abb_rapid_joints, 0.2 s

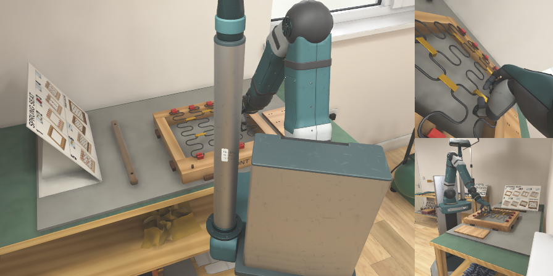R joints -26 8 142 -13 -7, 437 195 77, 12 -2 -99, 85 51 9, 12, tips 18 27 106, 18 64 108, 7 43 71. Torso joints 569. Base. Camera -625 102 830, 78 15 -61, 19 -98 -1
MoveAbsJ [-25.8,8.0,142.2,-12.7,-6.7], vmax, fine, tool0;
g_MoveTo 11.9;
Set_thumb [17.5,27.0,106.3];
Set_index [18.4,64.3,108.2];
Set_middle [6.5,43.4,70.7];
Set_torso [569.1];
Set_base [0.0,0.0,0.0];

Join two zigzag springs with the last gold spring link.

MoveAbsJ [-25.7,7.9,142.2,-12.6,-6.7], vmax, fine, tool0;
g_MoveTo 10.6;
Set_thumb [17.6,28.7,106.2];
Set_index [18.2,65.7,108.2];
Set_middle [6.5,43.5,73.5];
